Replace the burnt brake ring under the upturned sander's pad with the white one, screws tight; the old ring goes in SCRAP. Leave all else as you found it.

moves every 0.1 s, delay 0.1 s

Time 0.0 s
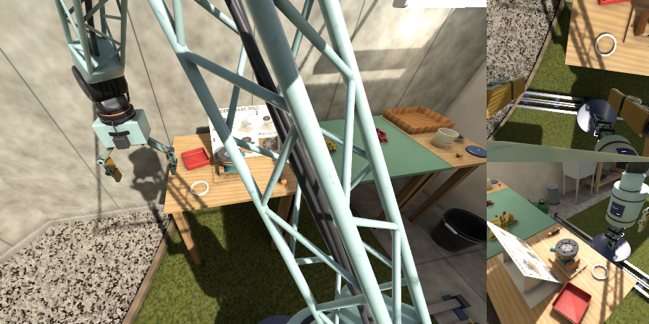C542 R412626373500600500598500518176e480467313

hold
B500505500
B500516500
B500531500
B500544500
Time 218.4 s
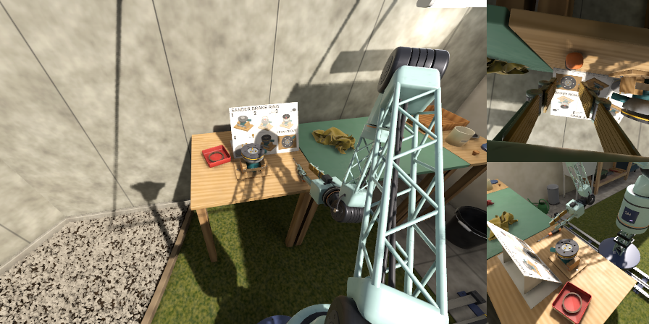C542 R582676434484526595401500483054e613543390

R499510500500501500500
R499518500
R498523499500502500500
R499522499
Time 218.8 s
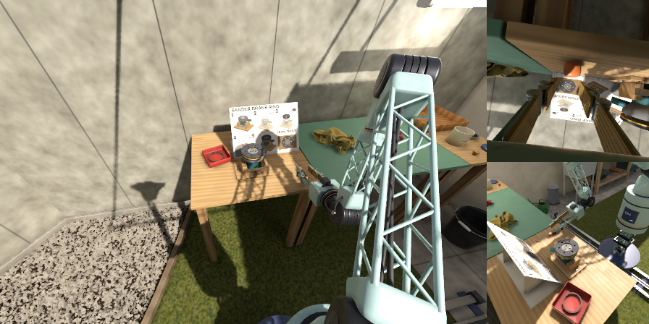C542 R582681434484526595401500484054e613548392

R499518500
R500511500
R500507500
R500503500
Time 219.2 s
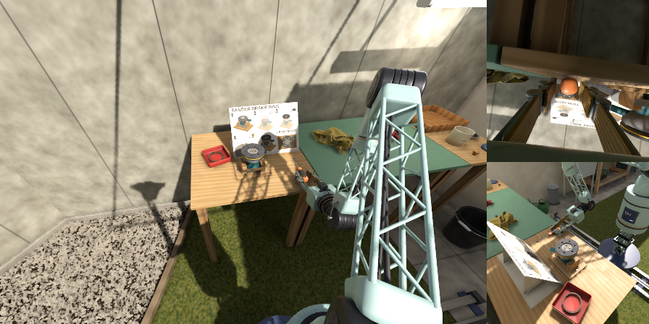C542 R582688434485526596401500485054e613557395

hold
R500500500500500500460
R500500500500500500460
R500500500500500500460
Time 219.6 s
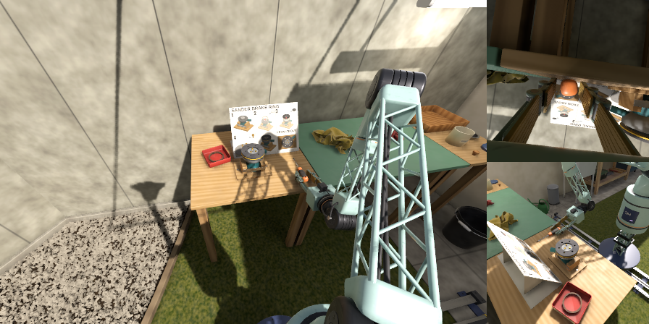C542 R582688434485526596401500485054e613558396

R500500500500500500460
R500500500500500500460
hold
hold
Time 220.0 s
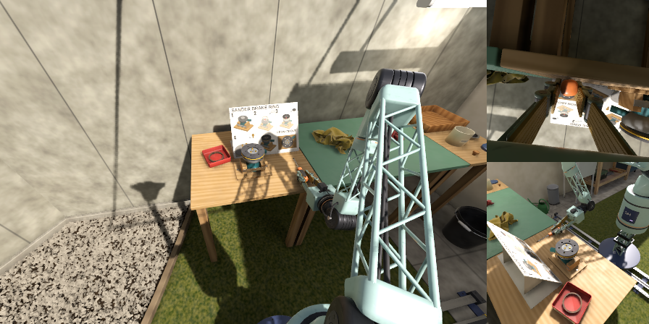C542 R582688434485526596401500485032e613558396

hold
hold
hold
R500500499
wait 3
R500494500
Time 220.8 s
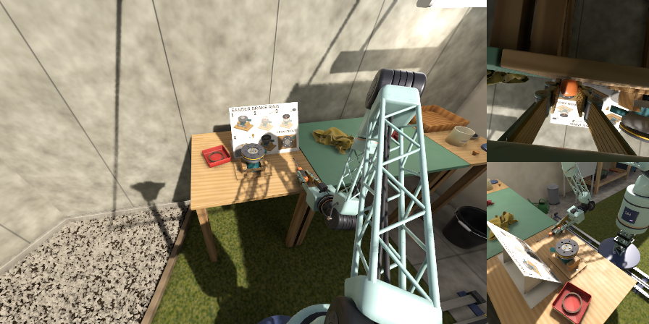C542 R582688434485526596401500485032e613558396

R499486501501499499500
R495473502504493497500
R490463503507487494500
R485456504511480491500
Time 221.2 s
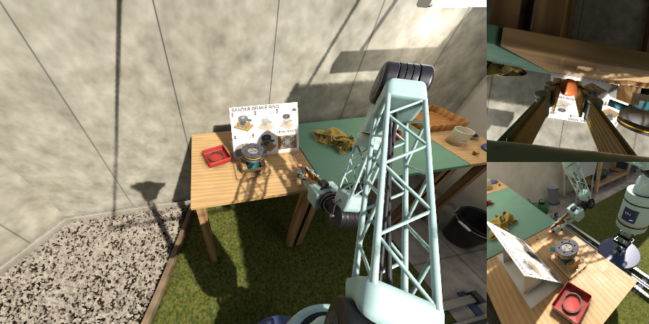C542 R580681434481523595402504480032e614553393

R481455505514475488500
R481457506516472487500
R481458505518471486500
R482460504518472486500
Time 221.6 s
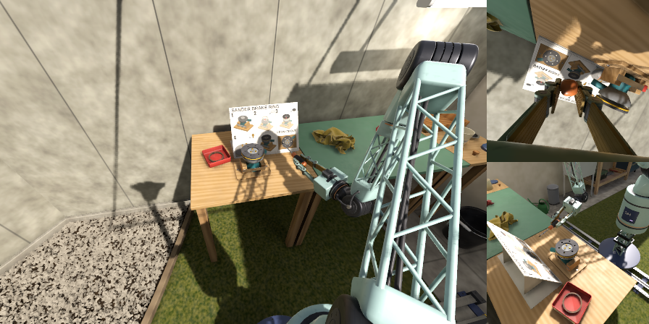C542 R572663437454511588416528453032e621538384

R482462504519474486500
R482464505520475486500
R482466505520476486500
R482467505521477486500
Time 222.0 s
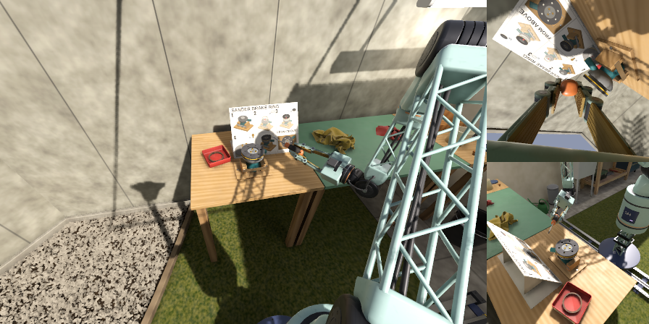C542 R565647439426503567447558439032e624527376

R481469505521478487500
R481471506522479488500
R482473505523479488500
R483474505523479488500
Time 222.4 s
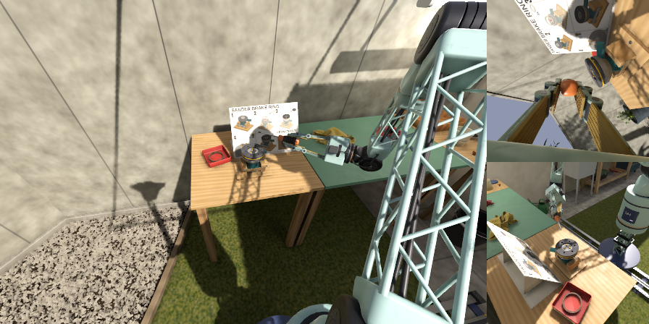C542 R557634441408504540481584449032e617519375

R482475505523479489500
R482477505523480490500
R482478505524480490500
R482480505524480490500
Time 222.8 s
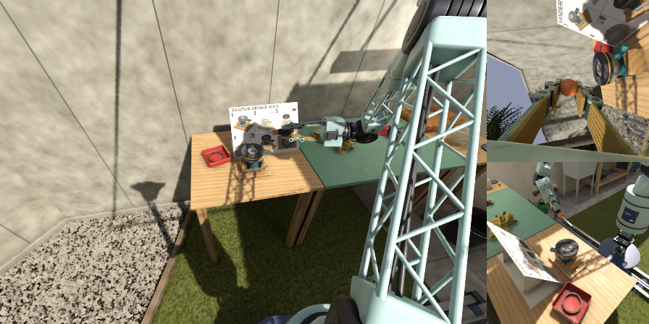C542 R549624443401512511510597479032e608514376

R483482505524480491500
R483483506523479491500
R483484505523480492500
R483486505523480492500
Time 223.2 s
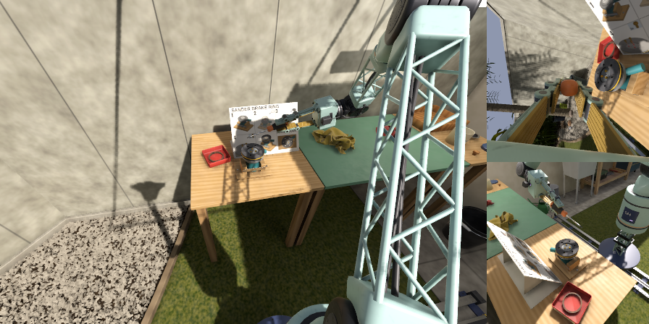C542 R542616446405528487525595519032e596510378

R483488505523480492500
R483489505523479492500
R483489505523478492500
R484491505523478492500
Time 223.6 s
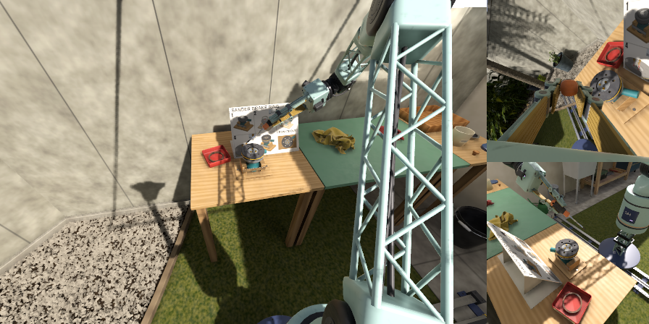C542 R535611448416546471523579557032e584505379

R484492505522478492500
R483493505522478492500
R483494505522478492500
R484496505522477491500
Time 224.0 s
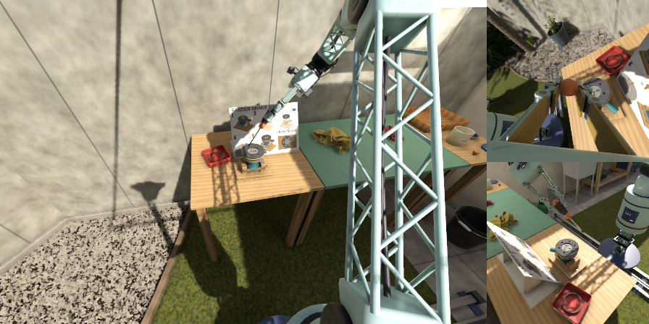C542 R529608450433565464507553584032e570499377

R484496505522477491500
R483498506522477490500
R484498506521477490500
R484499505521476490500
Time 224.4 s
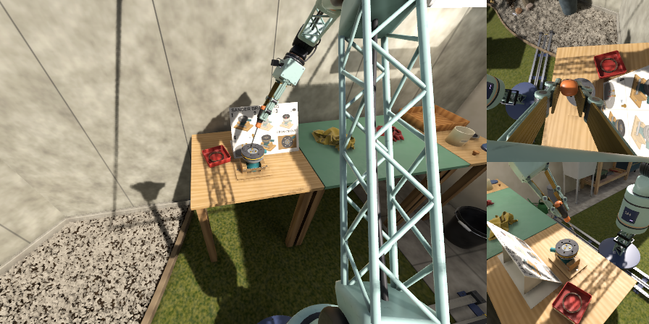C542 R522607452455583468480526595032e556491372

R484501505520476490500
R484503505519477489500
R486506505517480490500
R490511503513486492500
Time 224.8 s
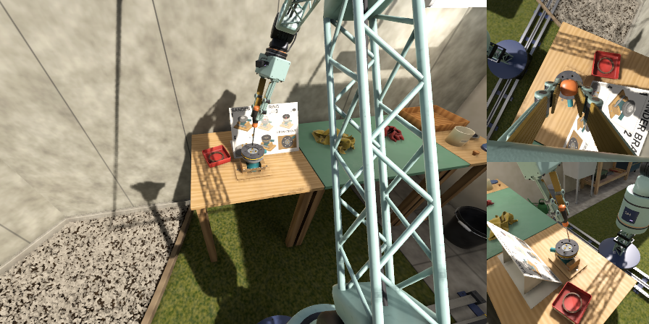C542 R515608455476595480450505586032e544483364

R494517502508492495500
R498516501504497498500
R500512500
hold
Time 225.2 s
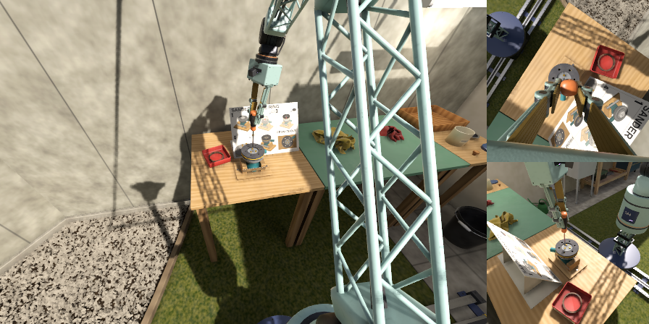C542 R513614456485598488441501580032e537480360

R500502500
hold
hold
R500502499501500501500
R500504500
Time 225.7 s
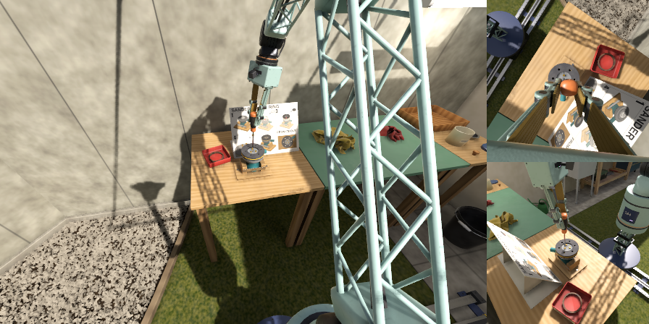C542 R513615456484598488441500581032e538480360

R500505501
R500505500501500500500
R500505499
R500504499
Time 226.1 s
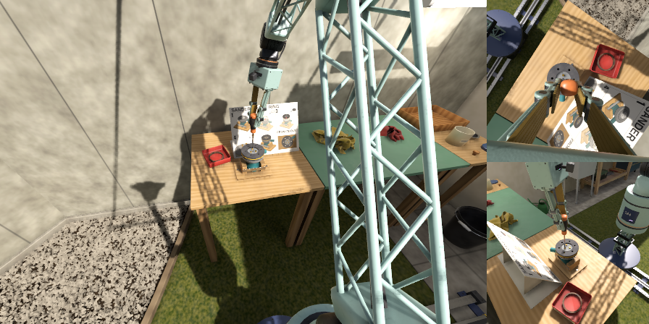C542 R513617455483598490441498581032e538480360

hold
R500505501
hold
hold
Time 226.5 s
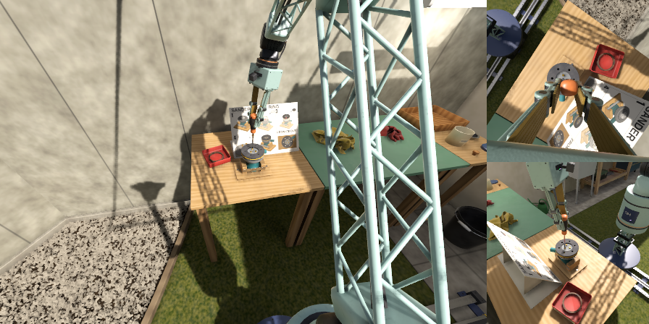C542 R513617456483598490441498581032e538480360

R500504498501518499500
R500504498501535498500
R501503497501541498500
R500503498500540497500
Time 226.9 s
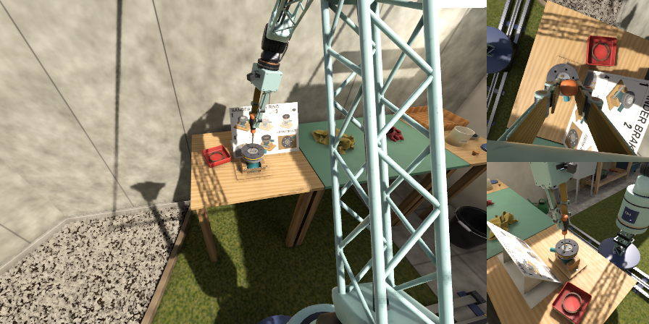C542 R513617455482598497470497595032e538477357

R499503499499539496500
R499503498499538496500
R500503499498537497500
R499503499498536497500
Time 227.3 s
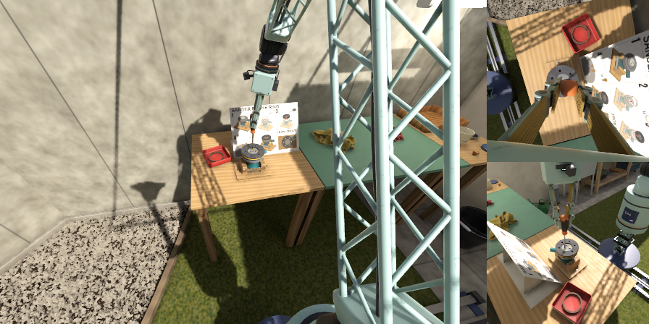C542 R513617454485599506526498597032e538472350

R498503498498535497500
R498503500497535497500
R501503499497535499500
R500503501496535499500
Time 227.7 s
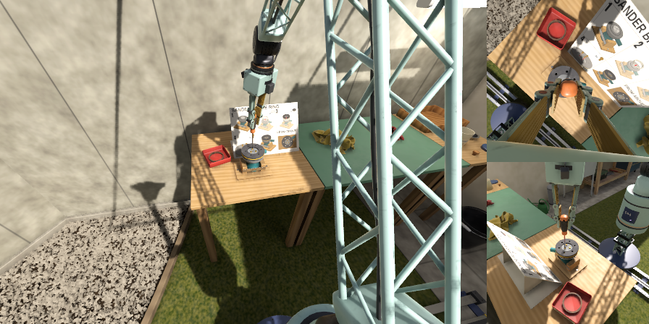C542 R512617454492599511571498571031e534470347

R500503498497535499500
R497503499497536498500
R499503499497536499500
R499502501496538500500
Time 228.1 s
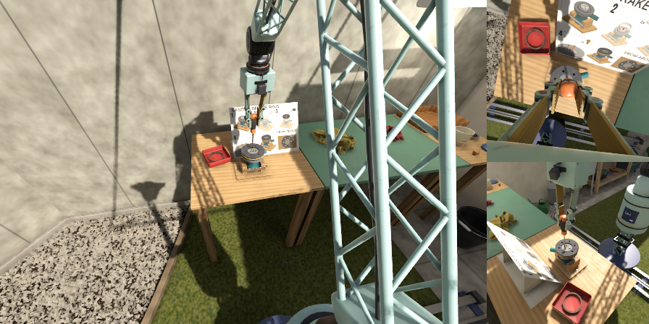C542 R512617454499599510597499526031e532470347

R500502501496539501500
R499502500497539501500
R499502500497540501500
R500502500497541502500
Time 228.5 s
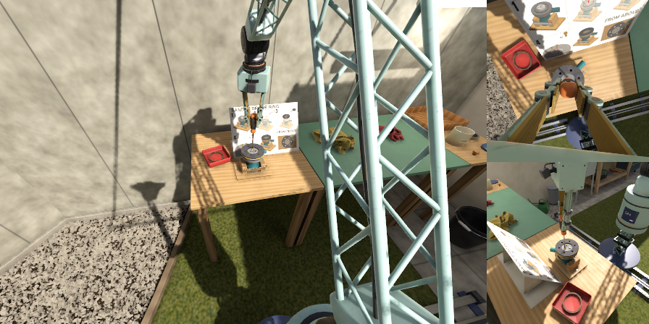C542 R511617454503600506595499470031e529472349

R500502500497542503500
R501502500497543504500
R501502500498543504500
R501502500498544504500
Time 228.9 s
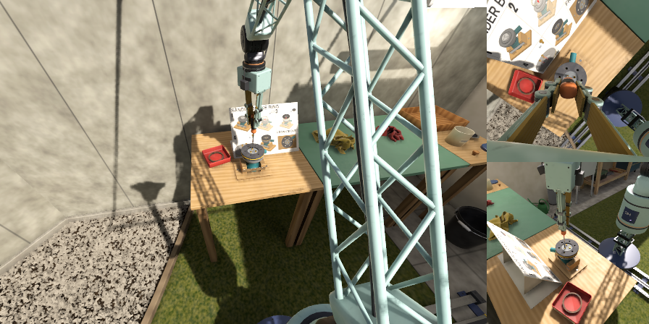C542 R512617454502600502559500420031e529474352

R498502499499544503500
R497502500499542502500
R496502501499541501500
R497502500500541501500
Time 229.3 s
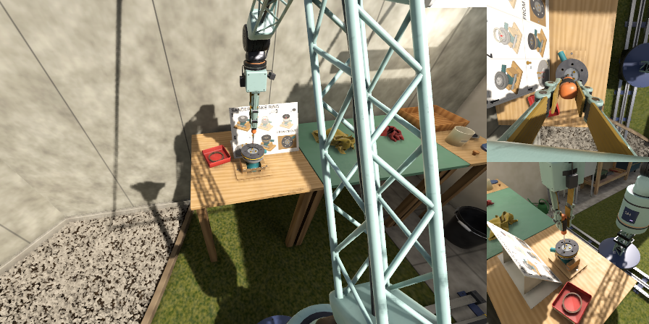C542 R512617455501600500500500400031e530475353

R499502501500541502500
R500502501500541502500
R500502501500541502500
R499502499501541501500
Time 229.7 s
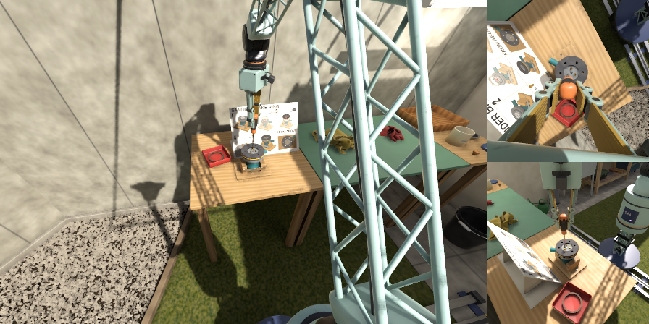C542 R511617455501600499443500418031e530475353

R500502498501541501500
R500502499500530501500
R500502499500514501500
hold
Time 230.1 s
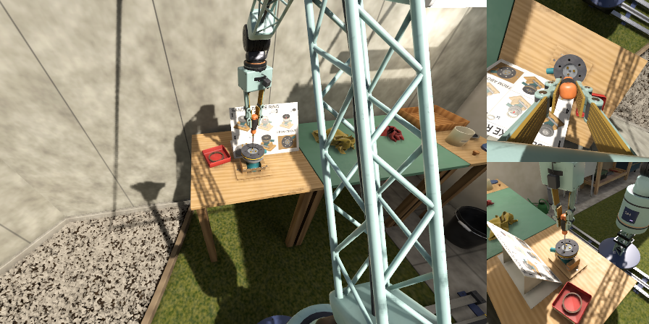C542 R512617454501600501411501455031e530475353

hold
R499501500
R499497500
R500493499500497501500
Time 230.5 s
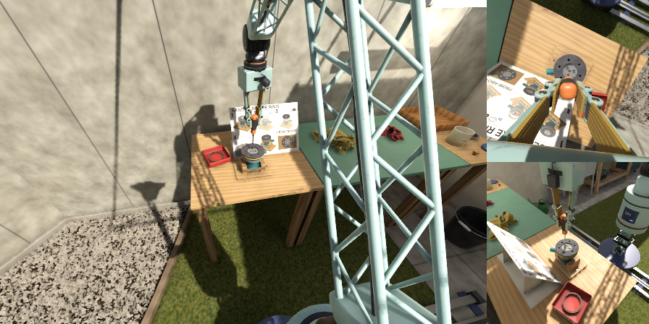C542 R512617454501600501410501456031e530475352

R500493499500483501500
R501497501499468501500
R499500501499460500500
R499500501499459500500
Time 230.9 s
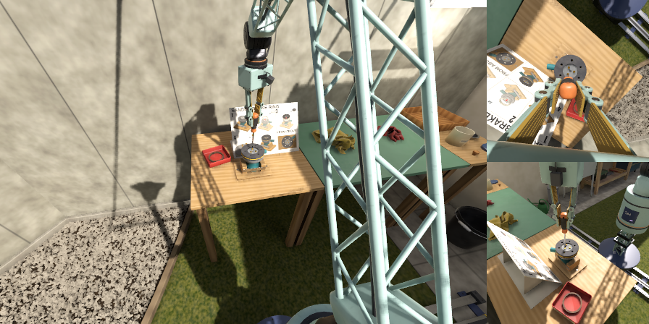C542 R512615454500600500429500430031e531474352

R500499501500459500500
R500500501500460500500
R500500499500460500500
R500500500500459500500
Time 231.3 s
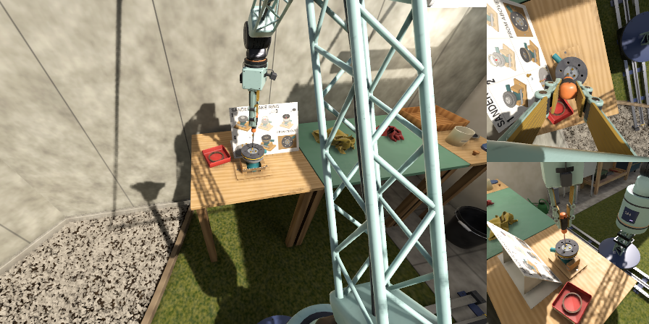C542 R511615454500600500482500402031e530475352

R500500500500459500500
R500500500500459500500
R500499499500459500500
R500499500500459500500
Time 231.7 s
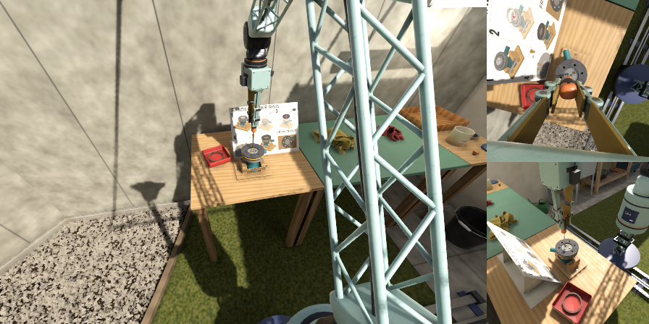C542 R512615454500600500542500409031e530474352

R500500500500459500500
R500500500500459500500
R500500500500459500500
R500499500500459500500
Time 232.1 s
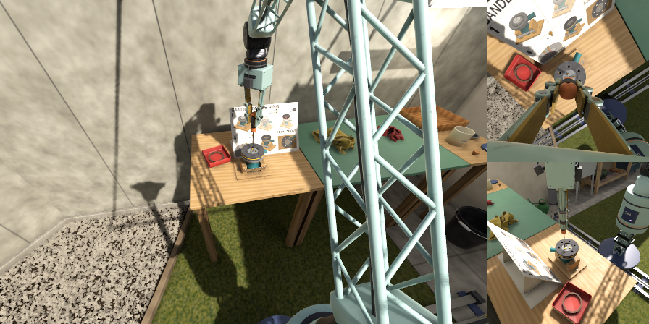C542 R512615454500600500586500450031e530474352

R500500500500459500500
R500500500500459500500
R500500500500459500500
R501499500500459500500
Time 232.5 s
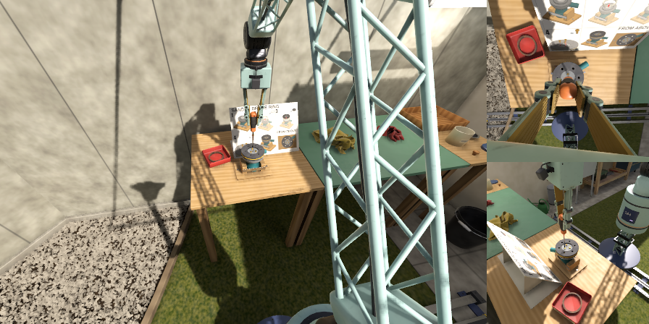C542 R512615454500600500600500509031e530474352

R501499500500460500500
R500500500500459500500
R500500500500459500500
R500500500500459500500
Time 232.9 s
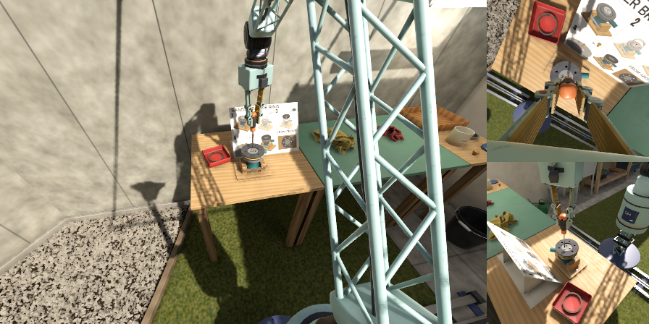C542 R512615454500600500577500564031e531474352

R500500500500459500500
R500500500500459500500
R500500500500459500500
R500499500500459500500
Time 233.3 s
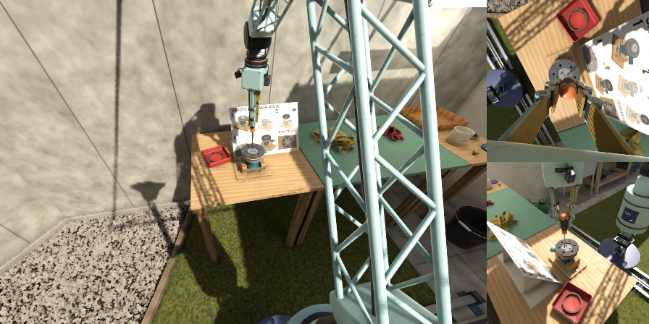C542 R512615454500600500526500597031e530474352

R499500501500459500500
R499500500500459500500
R500500500500459500500
R500499500500463500500
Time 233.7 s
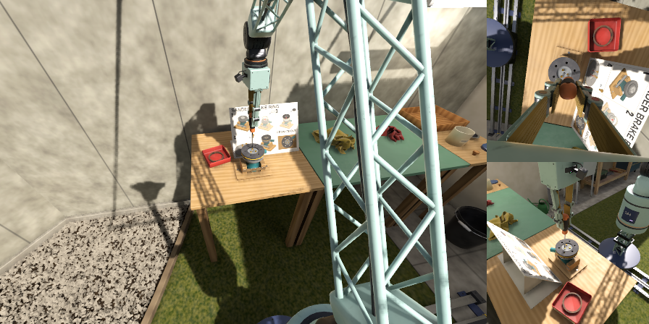C542 R512615454500600500465500594031e530475352

R500499499501478500500
hold
R500500500500499500500
hold
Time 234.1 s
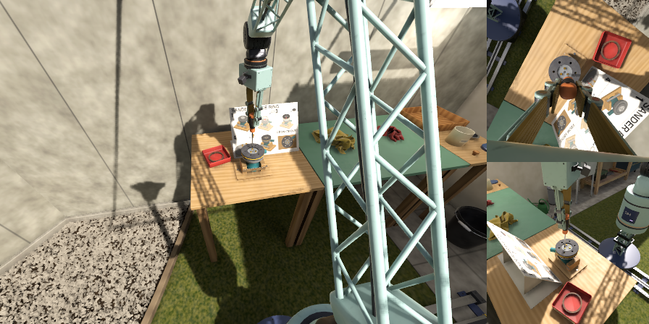C542 R511615454500600501441499581031e530474352

hold
R500502499
R501505500
R501507500
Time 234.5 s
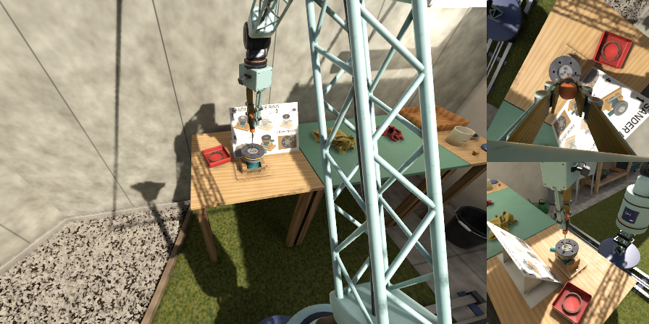C542 R512616454500600500441500581031e530475352

R500505499500502500500
R500504500500516500500
R500503500500532500500
R499503500500540500500
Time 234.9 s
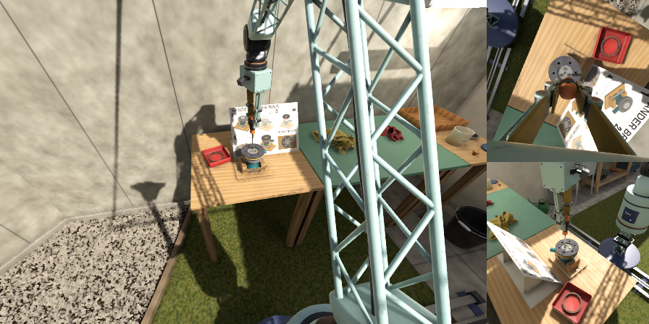C542 R512617454500600500455500589031e530475353

R499503499501542500500
R499503499501542500500
R501503501500542501500
R501503501500542501500
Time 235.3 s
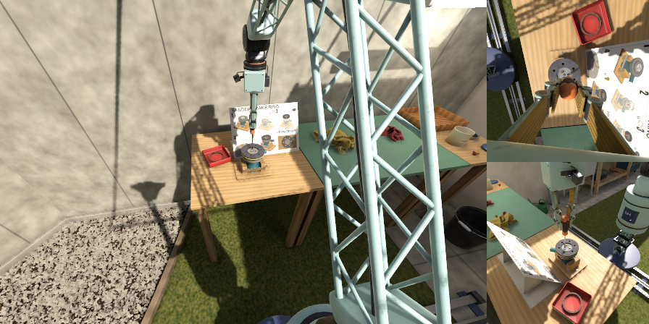C542 R511617454501600500514500599031e530475353

R500503501500541500500
R499503501500541499500
R501503501500542500500
R500503499501542500500
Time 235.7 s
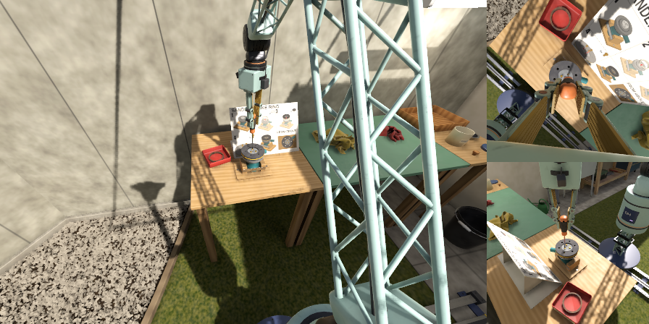C542 R511617455501600499568500573031e530475353

R500503499501542500500
R499503500500541499500
R501503501499541500500
R501503500500542500500
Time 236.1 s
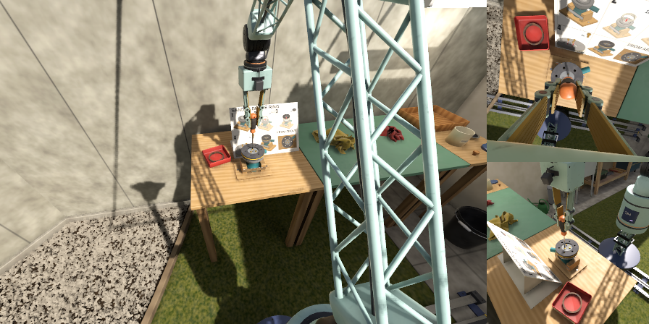C542 R511617454500600500598500520031e530475353

R501503500500542500500
R500503499500541500500
R501503499500541500500
R501503499500542500500
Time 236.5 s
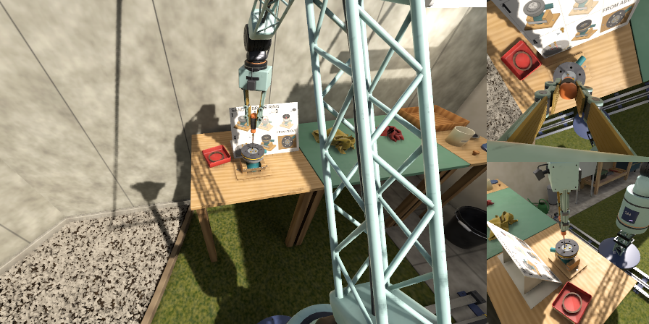C542 R512617454500600500592500460031e530475353

R500503500499542500500
R500503500499542500500
R500503499500541500500
R500503500499541500500
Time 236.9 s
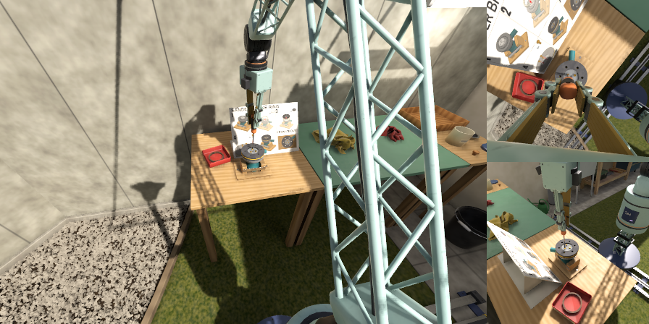C542 R512617454500600501552501415031e530475353

R499503500499542500500
R499503500499542500500
R499503499500542500500
R500503499500541501500
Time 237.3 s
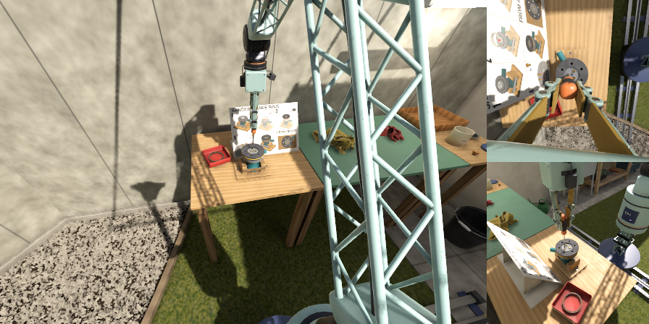C542 R512617455501600500494500400031e530475353

R500503499500541501500
R500503499500542501500
R500503501499542501500
R500503501499542501500
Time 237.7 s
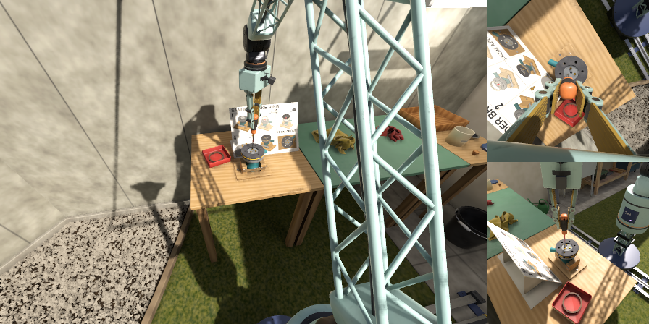C542 R512617454501600500437501422031e530475353

R500502500500538501500
R500497500500523501500
R499493500500504500500
R500493500500482501500
